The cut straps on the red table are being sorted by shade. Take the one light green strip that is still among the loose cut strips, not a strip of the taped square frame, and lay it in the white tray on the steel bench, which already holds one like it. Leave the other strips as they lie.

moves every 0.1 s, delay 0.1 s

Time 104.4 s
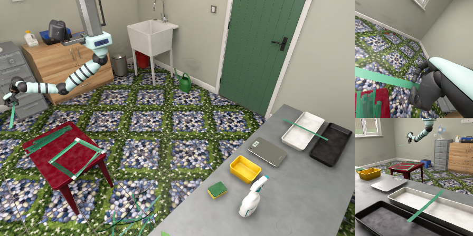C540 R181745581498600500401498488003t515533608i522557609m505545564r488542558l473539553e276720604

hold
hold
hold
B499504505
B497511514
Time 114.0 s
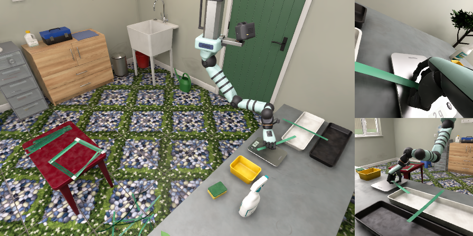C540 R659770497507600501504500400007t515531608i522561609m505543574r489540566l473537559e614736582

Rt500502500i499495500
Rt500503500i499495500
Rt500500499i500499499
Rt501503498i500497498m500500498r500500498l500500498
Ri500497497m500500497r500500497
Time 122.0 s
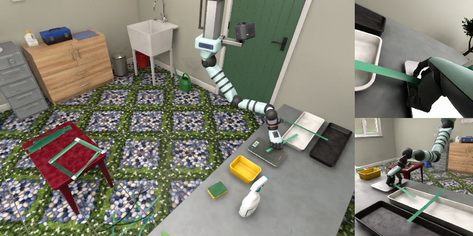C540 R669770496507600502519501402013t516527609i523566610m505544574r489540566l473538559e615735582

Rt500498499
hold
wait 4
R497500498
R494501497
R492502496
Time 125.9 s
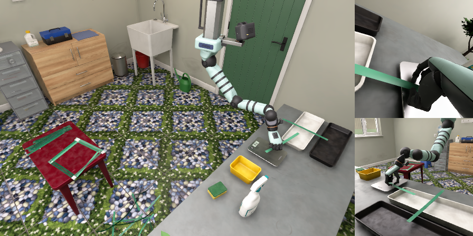C540 R667769493507600502519501402005t515531609i522557611m505544574r489540566l473538559e614734580

Rt501506498i500495497m500500497r500500497l500500497
Rm500500497r500500497
Rm500500497r500500497l500500498
Ri500495498m500500497r500500497l500500498
hold
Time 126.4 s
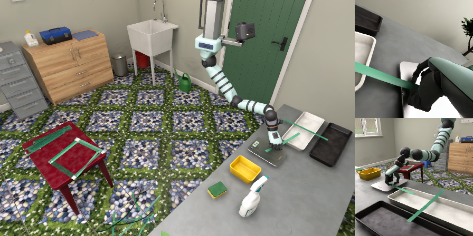C540 R667769493507600502519501402004t515531609i522557609m505544569r489540561l473538556e614734580

Rm500500498r500501498l500500498
Rt500503498i500498498m500499500r500500501l500501500
Rt500500499i500503499m500500504r500500504l500500503
Rt500498500i501507500m500500506r500499506l500499505
Rt500497500i501507500m500501506r500500505l500499504
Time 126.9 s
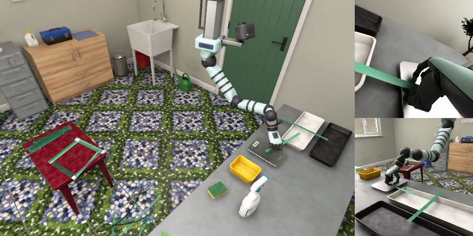C540 R667769493507600502519501402004t515532608i522558609m505543569r489540561l473538555e614734580

Rm500500503
Ri500501500
hold
hold
R500501500502500500500
R499501500504500501500
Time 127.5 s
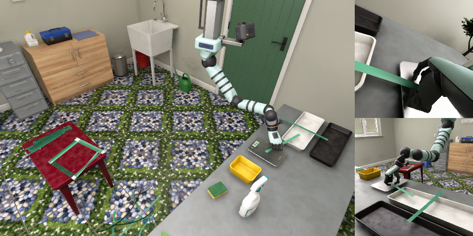C540 R667769493507600503519501402010t515528608i522564609m505543574r489540566l473537559e614734580

hold
R500499500501500500500
hold
R500500500
hold
hold
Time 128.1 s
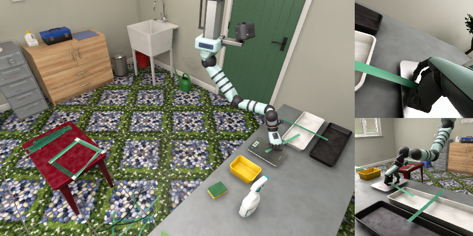C540 R667769493507600506519505402010t515528608i522564609m505543574r489540566l473537559e614733578

R501500499t500503500i500499500
R501500498t500506500i499495500
hold
Ri499495500
Ri499495500
Rt501499499i500499499
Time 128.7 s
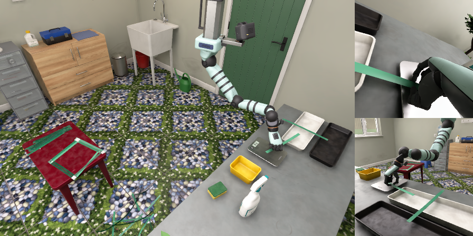C540 R667769493507600506519505402003t515534608i522559610m505543574r489540566l473537559e614732578

Rt501502498i500497497m500500497r500500497l500501498
Ri500498498l500500497
Rt501504499i500496499m500500497r500500497
Rm500500497r500500497l500500498
hold
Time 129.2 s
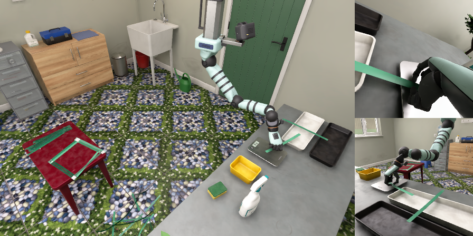C540 R667769493507600506519505402003t516533608i522558609m505543571r489540563l473537556e614733578

Rt500504499m500500497r500500497l500500498
hold
Rm500500497r500501498l500501498
R501499500
R502491500500498500500
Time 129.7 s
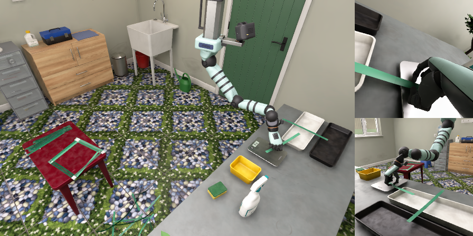C540 R667769493507600506519505402003t515533608i522558610m505543567r488541559l473538554e614733578

R505482499500496500500m500501499r500501499l500501499
R512476498499494501500
R519474498498492502500
R525475498497491502500
R528479498496490502500
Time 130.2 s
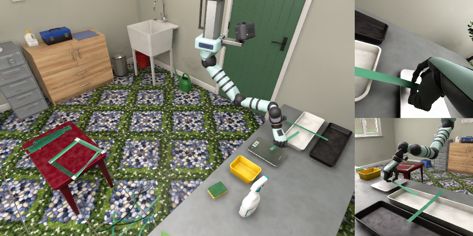C540 R672760492505600505528504404003t515533608i522558610m505544565r488542557l472539552e618726576

R526483498496490502500
R522486499497492501500
R516489499498494501500
R511492499498496501500
R506496499499498500500
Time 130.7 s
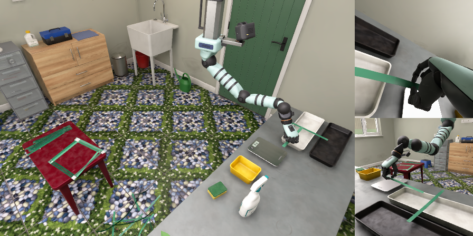C540 R685751491500600500543499410003t515533608i522558610m505544565r488542557l472539552e623718574

R502499500
hold
hold
R500503498499499501500
R501507495497498502500
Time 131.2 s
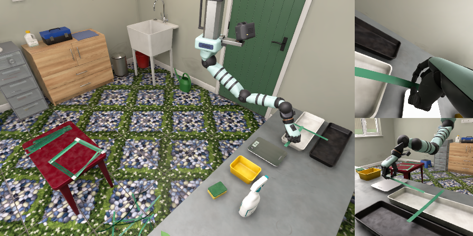C540 R686750491500600499545499411003t515533608i522558610m505544565r488542557l472539552e624717574

R501510493496498503500
R502512494497499503500
R508512502498499502500
R514513512
R516514517
